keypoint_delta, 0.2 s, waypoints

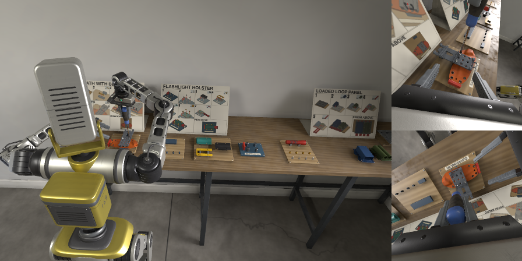R -349 726 1083, 0 100 0, -98 0 21, 29. L -461 829 1063, 79 57 21, 25 0 -97, 80. Base. Camera 916, 2 60 80, 100 -4 0

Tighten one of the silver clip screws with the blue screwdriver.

R497503499496500511511500491 L500500500
